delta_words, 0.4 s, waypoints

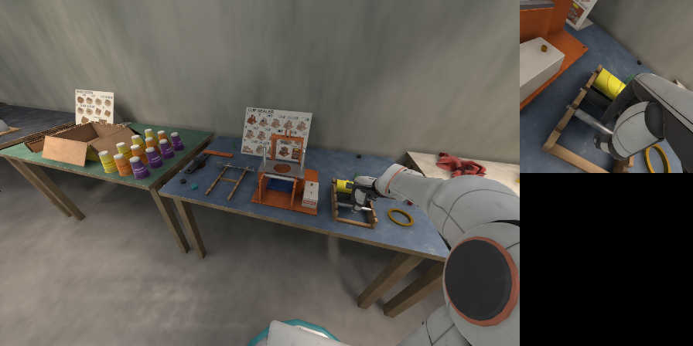R 405 560 511, 1 100 4, 28 -4 96, 9, tips 22 44 177, 22 87 178, 9 62 105, -14 57 94, -30 56 85. Base. Head 15 37. Camera 606, 0 60 80, 100 0 0

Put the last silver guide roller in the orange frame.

R right 0 tipaway 0 close 7t500505500i500496500m500501499r500500499l501500500 B500500500
